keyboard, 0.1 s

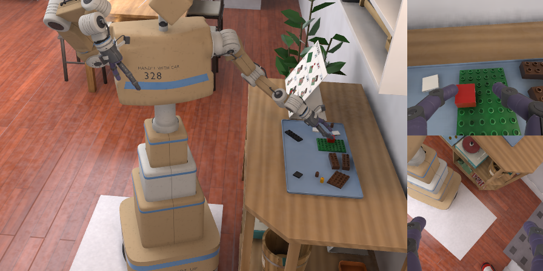R -249 771 1447, 39 92 8, 58 -18 -79, 126, tips 0 -74 146, 0 74 147. L 617 1209 1802, 79 60 -10, -12 0 -99, 45, tips 0 31 146, 0 -30 147. Base. Camera 2058, 1 57 82, 100 -2 0

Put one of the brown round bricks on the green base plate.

L> a8 s19 e2
